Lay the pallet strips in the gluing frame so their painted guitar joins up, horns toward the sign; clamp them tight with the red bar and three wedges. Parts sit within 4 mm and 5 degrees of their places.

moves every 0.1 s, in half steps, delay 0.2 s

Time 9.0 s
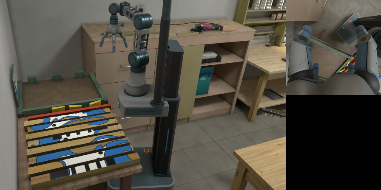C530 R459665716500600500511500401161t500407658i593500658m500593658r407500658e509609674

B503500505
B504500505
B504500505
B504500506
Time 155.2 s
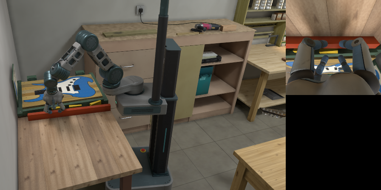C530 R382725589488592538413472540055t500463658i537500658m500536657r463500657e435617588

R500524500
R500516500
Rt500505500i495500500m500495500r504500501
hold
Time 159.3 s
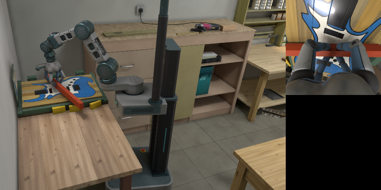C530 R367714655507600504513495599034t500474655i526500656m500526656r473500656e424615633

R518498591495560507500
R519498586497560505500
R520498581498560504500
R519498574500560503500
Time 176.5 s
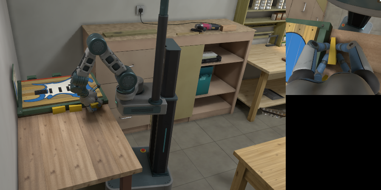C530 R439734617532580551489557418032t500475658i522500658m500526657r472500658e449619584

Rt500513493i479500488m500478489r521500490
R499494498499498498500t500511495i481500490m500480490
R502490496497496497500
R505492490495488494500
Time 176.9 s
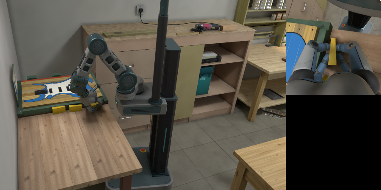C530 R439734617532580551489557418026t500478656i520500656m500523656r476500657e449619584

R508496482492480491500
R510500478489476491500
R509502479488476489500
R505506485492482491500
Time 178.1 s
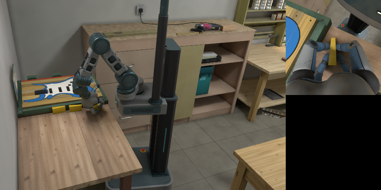C530 R441735612528582550513548414033t500474656i524500657m500526657r472500657e453617581

Rm500513502
Rm500513502
R499502498499500498500t500505500i496500500m500505503r504500500
R495498494496500493500m500502503
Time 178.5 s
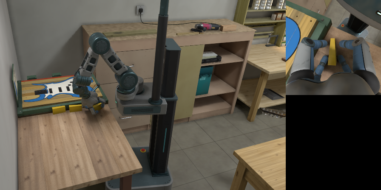C530 R441734612529582550513548414052t500462657i538500657m500533655r461500657e453617582

R488494489495500485500t500505500r504500500
R487490488496500483500i497500500m500499501r504500500
R488490489495500485500t500503499i495500499m500495499r505500499
R493494492498500491500t500508497i488500496m500487496r512500496
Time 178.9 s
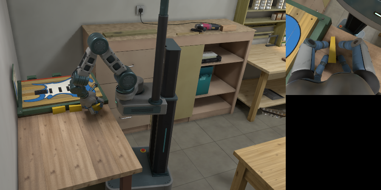C530 R440733610534581548517545412049t500467657i534500657m500535657r465500657e451618582

R497498497t500499500i501500500m500501500r499500500
Ri503500502m500503502r498500502
Rt500496502m500505502r495500502
Rm500502501r498500501
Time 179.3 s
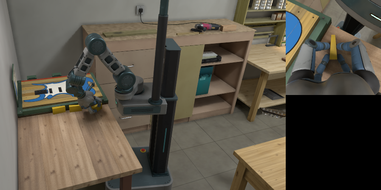C530 R439732609538579547519543412040t500470656i529500656m500529656r471500656e448619582

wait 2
R499504498
R495506497
R496510498
R499512498t500505500i494500500m500495500r505500500
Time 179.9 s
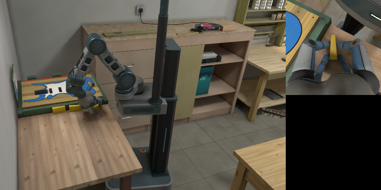C530 R439732609538579547519543412046t500468658i532500658m500532658r468500657e448619582

hold
Rt500505500i494500500m500495500r505500500
Rt500505500i494500500m500495500r505500500
Rt500505500i494500500m500499500r500500499
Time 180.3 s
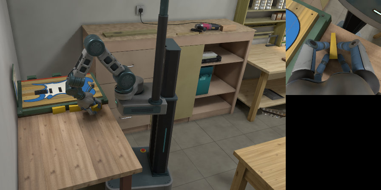C530 R438734608538579547519543412039t500472658i528500658m500529657r471500657e446620581

Rt500503500i499500500r499500500
Rt500506497i490500496m500489496r511500496
Rt500512494i481500490m500479490r521500491
R500498500t500516491i474500485m500473486r527500486
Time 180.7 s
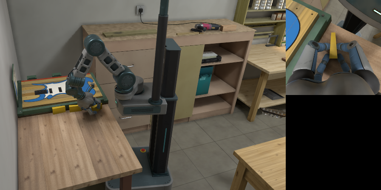C530 R438734608538579547519543412034t500476658i524500658m500528658r472500658e446620581

R500480500r525500487
R500456500i476500487
R500424500t500514493r524500488
R500404503499500498500e565462520
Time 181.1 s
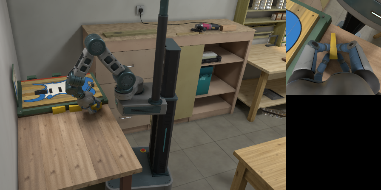C530 R438732608538579547519543412028t500478656i522500657m500525657r475500656e447619582

R494414505497500500500
R485436510498502504500
R458462528494504511500
R431480546489506518500
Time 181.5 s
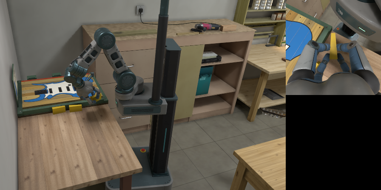C530 R438714609537581546518542411028t500478656i522500657m500525657r475500657e459612586

R411490562484510524500
R397492568484510530500
R391492570481510533500
R391492573481510533500
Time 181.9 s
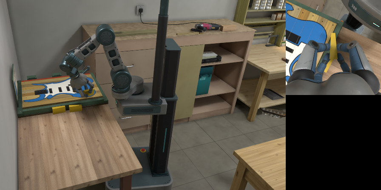C530 R422711619528589536508535407028t500478656i522500657m500525657r475500657e459609594

R391494573481512533500
R393494572479512534500
R391494570479512534500
R393492572479510534500
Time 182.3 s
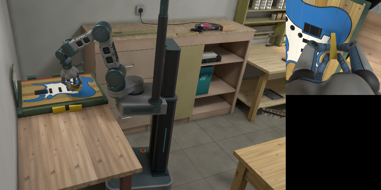C530 R399709633509597522493522403028t500478656i522500657m500525657r475500657e453608605

R390494571478510532500
R391494570475512532500
R391494573474512531500
R391494573472510529500
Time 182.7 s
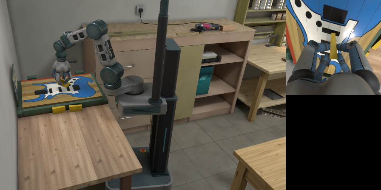C530 R376708648488599507482505402028t500478656i522500657m500525657r475500657e445609617

R391496570472510529500e439536595
R391496570471510528500e442544598
R391496570472512529500
R391496570472512529500
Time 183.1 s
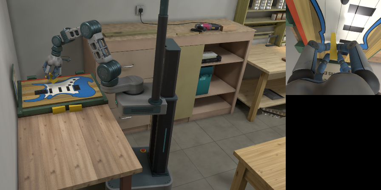C530 R353707663469594491476483405028t500478656i522500657m500525657r475500657e433614635

R390498569470510529500
R392498567471510528500
R398506565476508524500
R408512556483506517500
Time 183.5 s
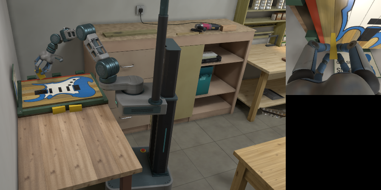C530 R330706677450584477474460412028t500478656i522500657m500525657r475500657e421626658

R432518538491504511500
R456516522
R478508506498500504500
hold
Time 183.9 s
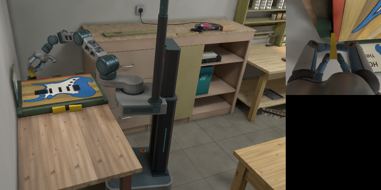C530 R314708688442576471475449418028t500478656i522500657m500525657r475500657e411641676

hold
Ri476501486m499475487r524501488
hold
hold
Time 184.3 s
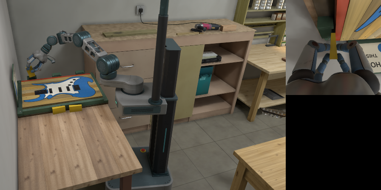C530 R312708689441575471475449418028t500478656i522500657m500525657r475500657e410644679

hold
R499510498
R499520498
R497520497497500500500
R497510497
R497506500498500504500
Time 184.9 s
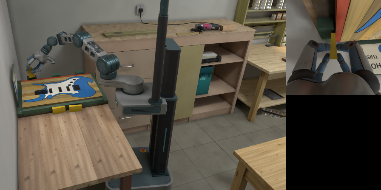C530 R312711688441575471475448418028t500478656i522500657m500525657r475500657e409645678

R497504500498500507500
R503504500495500512500
R508506503492502518500
R510508505490502522500
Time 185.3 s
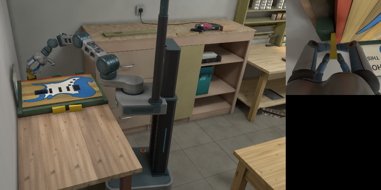C530 R311712688439573470477447419028t500478656i522500657m500525657r475500657e409646679

R510508505491500521500
R508510503495500512500
R505512503t500513494i476501487m499475487r524501488
R501520502i476501487m499475487r524501488
